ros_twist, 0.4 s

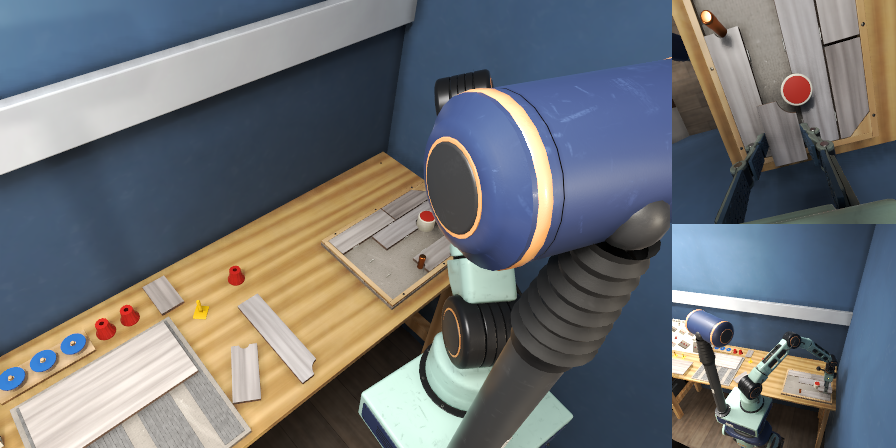R 430 -404 64, 0 0 -100, 99 12 0, 56. Base. Camera -151 418 975, 56 -41 -72, -56 -83 4

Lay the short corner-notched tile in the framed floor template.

twist: {linear: {x: 0.001, y: 0.000, z: -0.024}, angular: {x: 0.01, y: -0.01, z: -0.01}}
gripper: {position: 0.046}
cmd_vel: {linear: {x: 0.000, y: 0.000}, angular: {z: 0.000}}
